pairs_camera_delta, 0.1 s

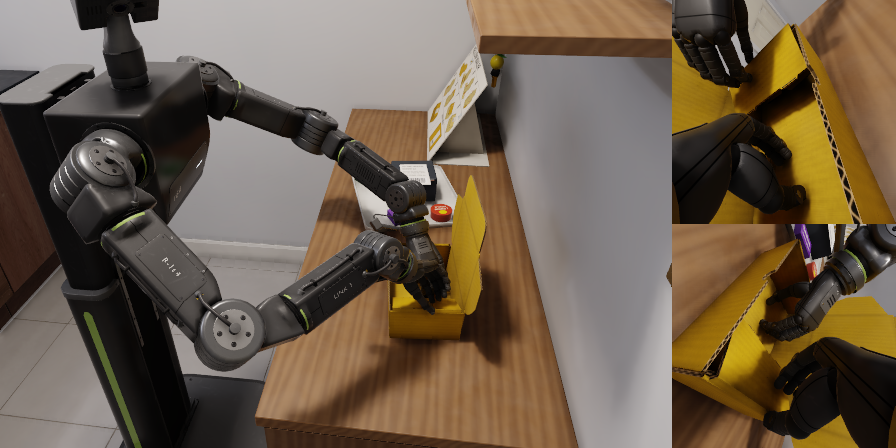R 189 154 1050, 52 82 23, 36 -46 81, 24, tips 10 17 104, 17 51 103, 3 54 103, -10 56 102, -24 58 92. L 189 137 1192, 10 81 57, -31 -52 80, 30, tips 12 -17 104, 17 -60 105, 4 -61 105, -11 -61 102, -23 -62 91. Base. Camera 801, -2 -83 -56

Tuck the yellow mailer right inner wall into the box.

R: position x=+2 y=-1 z=+5 rotation rx=+0.3 ry=-0.3 rz=+0.0 grip=-8 thumb thumb_x=+3 thumb_y=+11 thumb_z=-2 index index_x=+0 index_y=+6 index_z=+1 middle middle_x=+0 middle_y=+3 middle_z=+1 ring ring_x=+0 ring_y=+0 ring_z=+0 little little_x=+0 little_y=+0 little_z=+0 | L: position x=-2 y=+13 z=+9 rotation rx=-0.2 ry=+0.0 rz=+0.4 grip=-15 thumb thumb_x=+5 thumb_y=-12 thumb_z=-2 index index_x=+1 index_y=+0 index_z=+0 ring ring_x=+0 ring_y=+0 ring_z=+0 little little_x=+0 little_y=+0 little_z=+0
